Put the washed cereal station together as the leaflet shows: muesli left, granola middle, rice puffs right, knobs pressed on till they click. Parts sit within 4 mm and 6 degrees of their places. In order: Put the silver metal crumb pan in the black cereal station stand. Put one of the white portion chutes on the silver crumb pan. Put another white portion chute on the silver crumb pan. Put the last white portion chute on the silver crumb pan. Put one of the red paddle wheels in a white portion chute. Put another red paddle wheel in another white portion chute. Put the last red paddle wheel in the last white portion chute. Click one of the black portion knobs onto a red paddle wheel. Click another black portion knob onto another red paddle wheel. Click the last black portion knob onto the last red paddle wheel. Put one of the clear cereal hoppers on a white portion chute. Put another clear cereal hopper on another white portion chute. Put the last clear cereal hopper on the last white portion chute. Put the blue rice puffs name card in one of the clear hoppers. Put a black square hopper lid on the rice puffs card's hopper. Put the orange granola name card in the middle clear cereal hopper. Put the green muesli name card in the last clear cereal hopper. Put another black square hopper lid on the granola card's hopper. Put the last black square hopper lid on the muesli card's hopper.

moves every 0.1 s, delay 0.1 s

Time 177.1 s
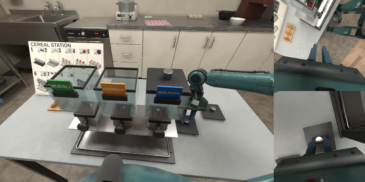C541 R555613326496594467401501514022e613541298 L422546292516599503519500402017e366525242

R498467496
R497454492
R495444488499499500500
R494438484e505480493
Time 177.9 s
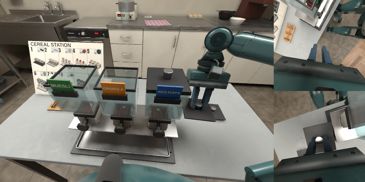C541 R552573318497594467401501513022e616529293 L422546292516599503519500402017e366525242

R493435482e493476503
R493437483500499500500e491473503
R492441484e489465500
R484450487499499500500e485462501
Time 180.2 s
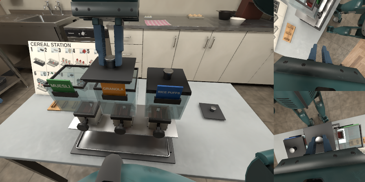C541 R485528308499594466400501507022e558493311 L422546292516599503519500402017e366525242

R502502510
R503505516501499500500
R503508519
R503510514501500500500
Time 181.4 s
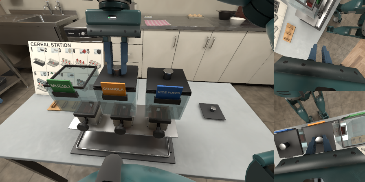C541 R487538315499595467400502506022e559498315 L422546292516599503519500402017e366525242

hold
R500500500500500500512
R500499500
hold
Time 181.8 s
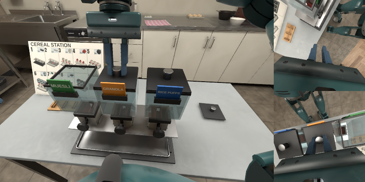C541 R487539315499595467400501507025e560498315 L422546292516599503519500402017e366525242

R500498500
R500496500
R500493500
R502486501
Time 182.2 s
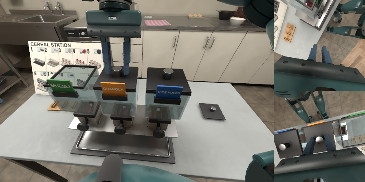C541 R487538315499595467400501507034e560498314 L422546292516599503519500402017e366525242

R506480502500501500506
R517478504500503500500e513491493
R530481508501505500500e525493492
R545488513501507500500e539499492
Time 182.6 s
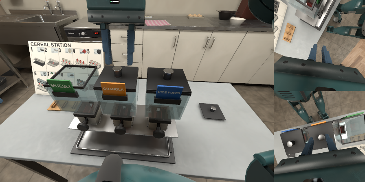C541 R490531316498595468400501509040e562495313 L422546292516599503519500402017e367525242

R555494516501509499500e547505491
R561498518501510499500e551508488
R563500518501511500500e550511485
R563502518501511500500e547513483
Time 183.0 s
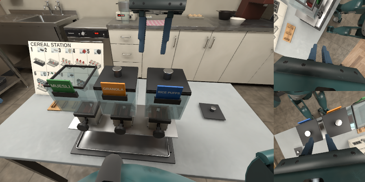C541 R511527322494595469402501522040e580497309 L422546292516599503519500402017e366525242

R561505518501510499500e541515483
R557513517501510499500e537518484
R551523516501511500500e535522484
R547536515500511500500e533526484
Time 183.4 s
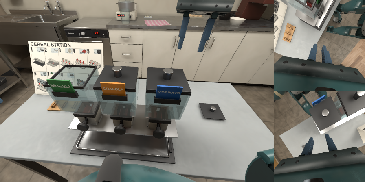C541 R537529329490595472407501537040e599503302 L422546292516599503519500402017e366525242

R543544513500511500500e530528484
R540549512500511500500e527528483
R539552513501511500500e524526482
R538552513500510500500
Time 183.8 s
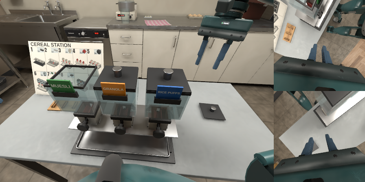C541 R556547335484595474414500552040e612515294 L422546292516599503519500402017e366525242

R539552513500511500500
R540552513500511500500
R540551512500511500500
R538551512500511500500
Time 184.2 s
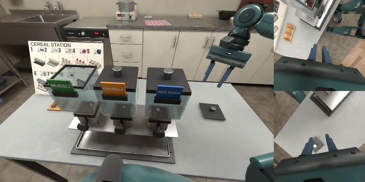C541 R573569340480595476423500564040e620525287 L422546292516599503519500402017e366525242

R538551512500511501500
R535546511500509501500
R531540510500508500500e500505500
R521528508500506500500
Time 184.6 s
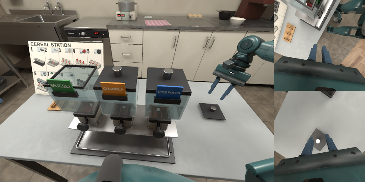C541 R588590345475595479434500575040e622532284 L422546292516599503519500402017e366525242

R513517505500504500500
R506508502500502500500
R502502501
hold
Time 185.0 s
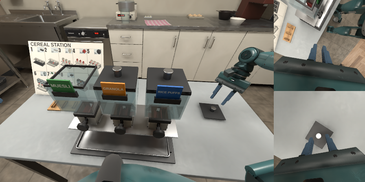C541 R595599347474594480439500579040e622533285 L422546292516599503519500402017e366525242

hold
hold
R499506498
R499513496
R499521494499500499500
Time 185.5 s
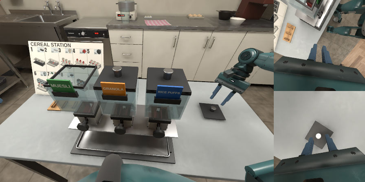C541 R595601347474595480439500579040e622533285 L422546292516599503519500402017e366525242

R498524495
R499524497
R500520499
R500514500
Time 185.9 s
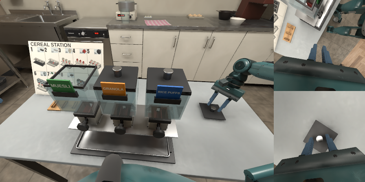C541 R594610345475595479438501579040e622535285 L422546292516599503519500402017e366525242

R500509500
R500504500
hold
hold
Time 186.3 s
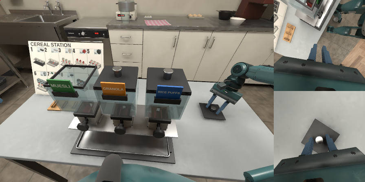C541 R594613345475595479438501579040e621536286 L422546292516599503519500402017e366525242

R500500500500500500477
hold
hold
hold
hold
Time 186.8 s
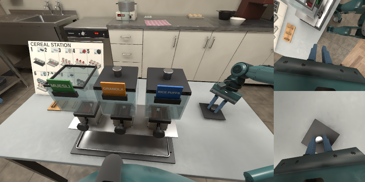C541 R594613345475595479438501579023e621536286 L422546292516599503519500402017e366525242

hold
R500500500500500500495
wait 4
R500495500
R499489500
R494479500
R487470500
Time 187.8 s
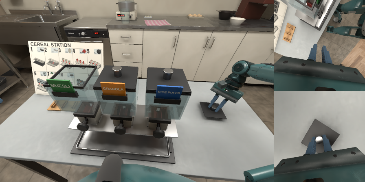C541 R594610345475595479439501579022e622536286 L422546292516599503519500402017e366525242

R477460500500499500500
R468452500e498485501
R460448500
R457447500
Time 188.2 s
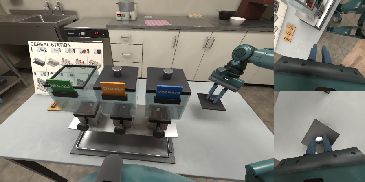C541 R583593345475595480438500579022e622532285 L422546292516599503519499402017e366525242

R454446500499499501500
R454447500
R454447500
R454447500e479475520
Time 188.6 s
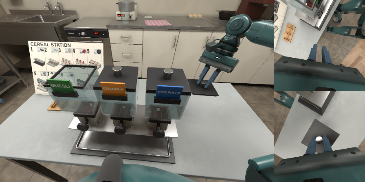C541 R564570345475595480438500578022e617525291 L422545292516599503519499402017e366525242

R454447501e475473521
R454447501499499500500e471470520
R454447500
R454447500
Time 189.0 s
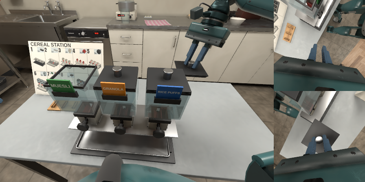C541 R545548346476595479437501578022e607514299 L422546292516599503519500402017e366525242

R454447500500499501500
R454449500e459471513
R452456496e458472510
R449466491e459477507
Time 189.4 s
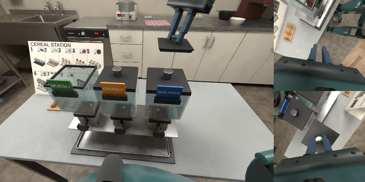C541 R525526345475595479437501577022e591502306 L422546292516599503519500402017e366525242

R446482485e464484506
R442493479e466488506
R440504474500499500500e468491505
R439510471e467493504
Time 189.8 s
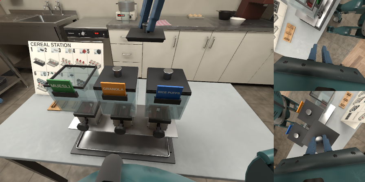C541 R502519338476595479437501577022e575494309 L422546292516599503519500402017e366525242

R437512470e463495504
R437513469499500501500e459496503
R438512471e457496500
R440512472e454498498
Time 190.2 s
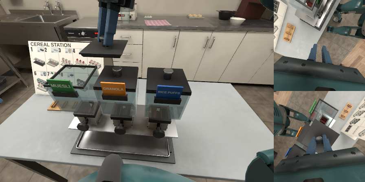C541 R476525326476595479436501577022e559492311 L422546292516599503519499402017e366525242

R444511473e455500496
R452510477e460501495
R466507484e471501495
R479504490500499500500e481501496
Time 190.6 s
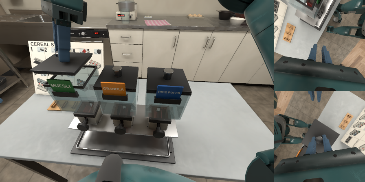C541 R453529315476595479436501577022e540491309 L422546292516599503519500402017e367525242

R491502496
R497500499
hold
hold
hold
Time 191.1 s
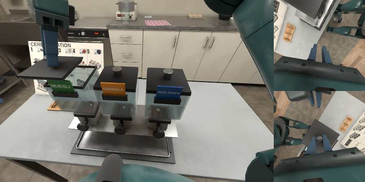C541 R450530313476595479435501576022e535492308 L422546292516599503519500402017e366525242

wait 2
R504500503
R508500507501500501500
R512501511
R513503513501500500500
R510508510
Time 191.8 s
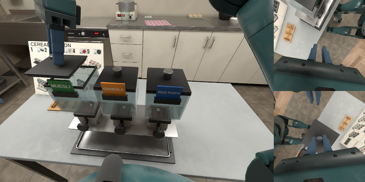C541 R452530316475595479435499576022e538492309 L422546292516599503519500402017e366525242

R505511505501500500500
R502512501501500500500
R501512499e503500500
R500511499
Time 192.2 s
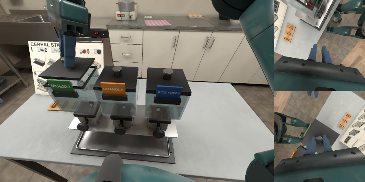C541 R455534319475595481435499576022e541494311 L422546292516599503519500402017e366525242

R500509499
R500507499500501500500
R500505500
hold
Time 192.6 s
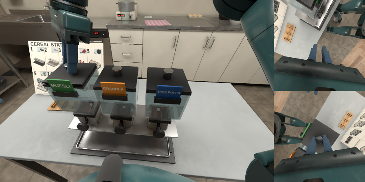C541 R455538318475595481436499577022e542494311 L422545292516599503519500402017e366525242

R500501500
hold
hold
R500500500500500500512
R500499500
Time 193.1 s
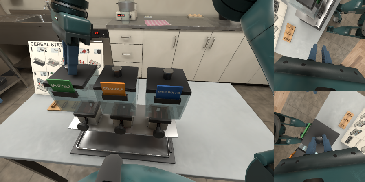C541 R455539318475595481436499577022e542494311 L422545292516599503519500402017e366525242

R500498500
hold
R500496500
R500493500
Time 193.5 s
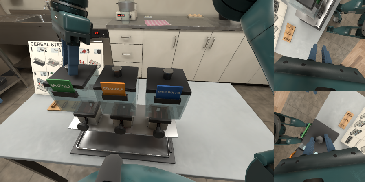C541 R455538318475595481436499577034e542494311 L422545292516599503519500402017e366525242

R502486500500501500500
R505481501500503499500
R515479503499509497500
R527482506499516495500e521484492
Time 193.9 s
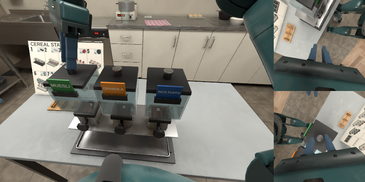C541 R456533318475595482438499578034e542493310 L422545292516599503519500402017e366525242

R542488509499524493500e535482490
R553494512498530492500e544484489
R560499514498535492500e549487486
R562501514499536492500e549488483
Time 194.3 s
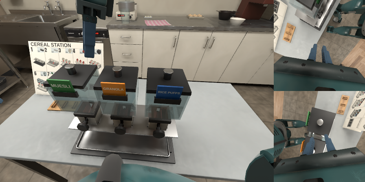C541 R472528322479597488466504594034e555486307 L422546292516599503519500402017e366525242

R564501514499537492500e548491480
R563500515500537493500e544493479
R563500515500538494500e543496477
R563500515501538495500
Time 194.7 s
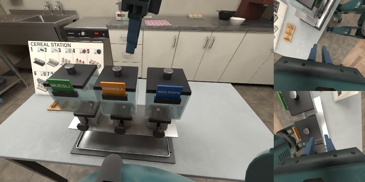C541 R499528328484599497520506598034e576482298 L422546292516599503519500402017e366525242

R563500515502537496500e542509482
R564500515502538497500e542517486
R564500515503538498500e540520486
R561500515503537499500e536521486
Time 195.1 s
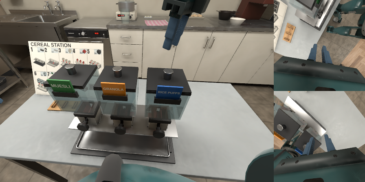C541 R526528334490599507569501572034e594486291 L422546292516599503519500402017e366525242

R555500513503533500500e530521487
R548500512503528500500
R535500509503521500500
R521499505502513500500
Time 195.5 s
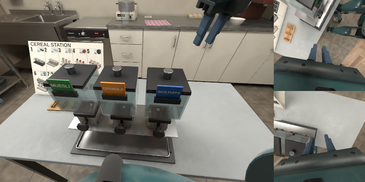C541 R550528340496599516595499531034e608494285 L422546292516599503519499402017e366525242

R510500502501506500500
R503500501
hold
hold
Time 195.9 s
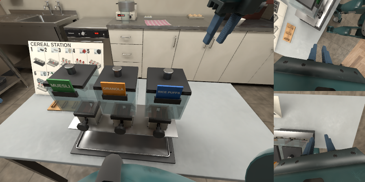C541 R556527341497598518598499519034e610496283 L422545292516599503519500402017e366525242

hold
hold
hold
hold
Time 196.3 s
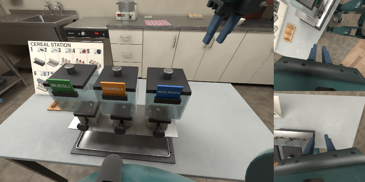C541 R555527341497598518598499520034e610496283 L422545292516599503519500402017e366525242

hold
hold
hold
hold
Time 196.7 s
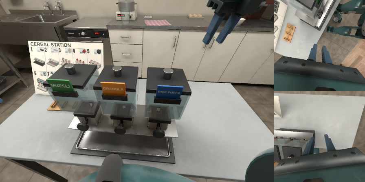C541 R555527341497598518598499520034e610496283 L422545292516599503519500402017e366525242

done
